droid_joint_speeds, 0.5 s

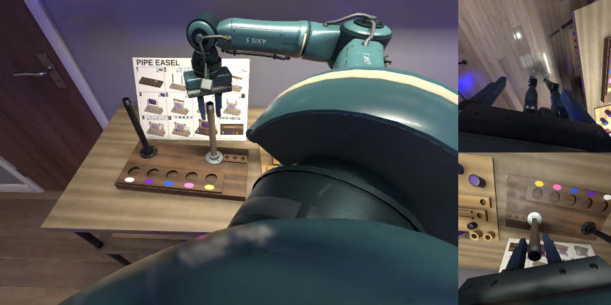R joints 78 84 -77 110 -90 92 65, 379 -423 226, 0 0 -100, 63 78 0, 32. L joints 105 49 -85 118 -74 99 -110, 376 180 337, 0 0 -100, 0 -100 0, 110. Torso joints 497. Base. Head -56 48. Camera 73 -65 583, 37 -55 -74, -83 -56 0

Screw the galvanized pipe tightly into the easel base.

[-0.08, -0.01, 0.08, -0.01, -0.01, 0.02, -2.07, 0.70, 0.00, 0.00, 0.00, 0.00, 0.00, 0.00, 0.00, 0.00, 0.000, 0.000, 0.000, 0.000, 0.00, 0.00]
